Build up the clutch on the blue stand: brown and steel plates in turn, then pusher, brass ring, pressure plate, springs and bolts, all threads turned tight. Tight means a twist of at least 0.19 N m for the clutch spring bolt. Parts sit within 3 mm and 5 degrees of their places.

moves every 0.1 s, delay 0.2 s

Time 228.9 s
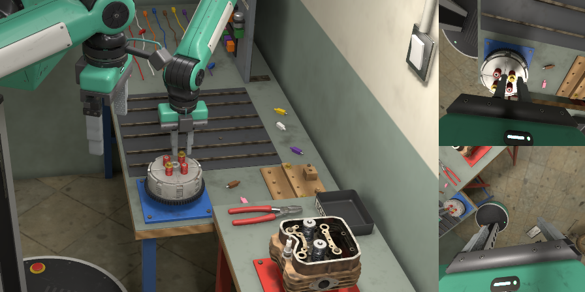C534 R466663493500600500480500402110e385634454 L491756613500600500595500530023e519647684

L500499501500446500500
L499500501499446501500e497518512
L499500501499446501500
L499500502500445500500
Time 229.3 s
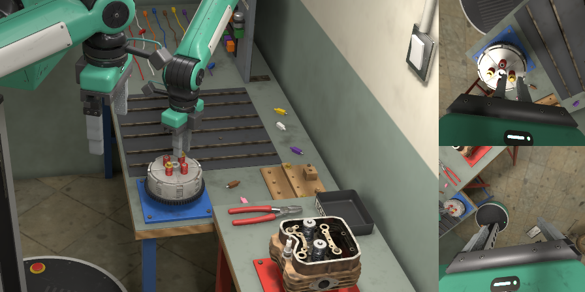C534 R466663493500600500480500402110e385634454 L491756614500600500546500589023e518655689

L499500502500446500500
L499499501500446500500e497515508
L500499501500446500500
L500499500500446500500
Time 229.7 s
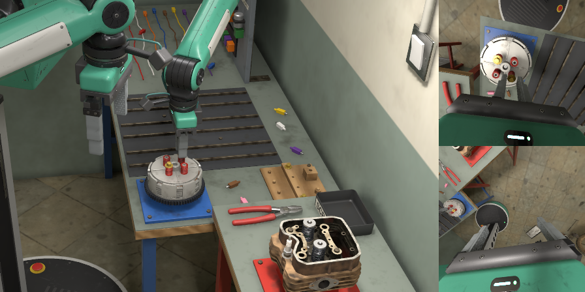C534 R466663493500600500480500402110e385634454 L491756614500600500468500595023e516663695

L499500501500446501500
L499500501500445500500
L499499501500446500500e495516508
L499499501500446500500
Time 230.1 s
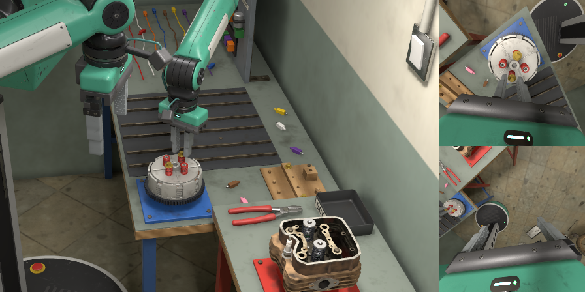C534 R466663493500600500480500402110e385634454 L491756613500600500409500542023e514671698

L500499501500446500500
L499500501500445500500
L499500501500446500500e493517506
L499500501500446500500
